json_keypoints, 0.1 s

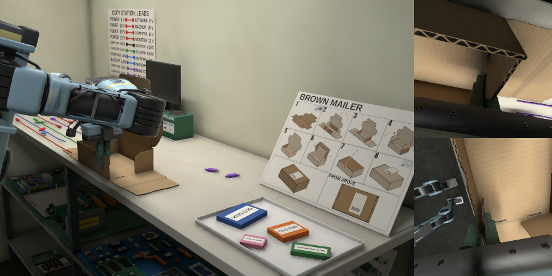R 400 36 50, 0 0 -100, 100 -1 0, 9. L 495 226 18, 38 0 -92, 0 100 0, 3. Base. Camera -192 -1213 495, 60 76 -26, 79 -62 1
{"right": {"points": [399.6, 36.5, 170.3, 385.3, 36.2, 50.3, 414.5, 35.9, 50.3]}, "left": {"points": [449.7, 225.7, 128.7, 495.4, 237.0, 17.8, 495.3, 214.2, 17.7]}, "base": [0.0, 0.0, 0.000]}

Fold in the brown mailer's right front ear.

{"right": {"points": [412.6, 38.1, 173.0, 379.6, 38.5, 53.2, 444.5, 38.2, 52.8]}, "left": {"points": [447.7, 224.7, 116.7, 493.3, 234.7, 5.8, 493.3, 214.7, 5.7]}, "base": [-0.1, 0.1, 0.000]}
